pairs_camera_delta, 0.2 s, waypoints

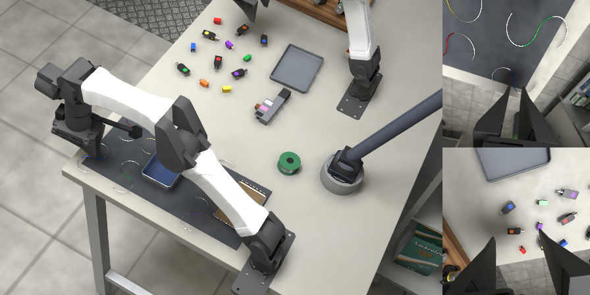R 105 -373 1652, -11 60 79, -50 66 -56, 75. L -295 7 1416, -20 53 82, -34 75 -57, 20. Camera 1231, 12 -57 -81

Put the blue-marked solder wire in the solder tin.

L: position x=-6 y=+0 z=+6 rotation rx=+0.4 ry=-0.7 rz=-0.4
